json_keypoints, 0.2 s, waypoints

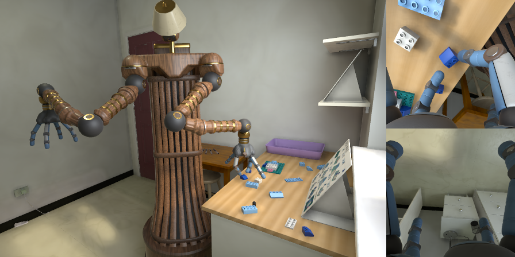R 230 -702 286, 0 0 -100, 98 17 0, 195, tips 0 -110 179, 109 0 179, 0 109 179, -109 0 179. L 296 383 46, 0 0 -100, 49 -87 0, 42, tips 0 31 178, 145 0 158, 0 -31 178, -146 0 158. Base. Camera 1487 -11 566, -98 8 -20, 9 100 -4
{"right": {"points": [229.8, -701.8, 405.7, 123.7, -720.4, 285.7, 335.9, -683.0, 285.7], "thumb": [0.0, -109.6, 178.9], "index": [109.4, 0.0, 179.0], "middle": [0.0, 109.4, 179.0], "ring": [-109.4, 0.0, 179.0]}, "left": {"points": [295.5, 383.7, 166.1, 310.9, 356.2, 46.2, 280.2, 410.5, 46.0], "thumb": [0.0, 30.9, 178.3], "index": [145.4, 0.0, 158.1], "middle": [0.4, -31.2, 178.4], "ring": [-145.8, 0.0, 157.7]}, "base": [0.0, 0.0, 0.000]}

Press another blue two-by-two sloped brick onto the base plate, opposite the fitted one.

{"right": {"points": [230.0, -701.7, 405.7, 123.9, -720.3, 285.7, 336.0, -682.9, 285.7]}, "left": {"points": [295.8, 384.0, 155.0, 311.4, 356.2, 35.1, 280.6, 410.7, 34.8], "thumb": [0.0, 31.2, 178.5], "index": [145.7, 0.0, 157.8], "middle": [0.4, -31.3, 178.4], "ring": [-145.3, 0.0, 158.5]}, "base": [0.1, -0.1, 0.000]}
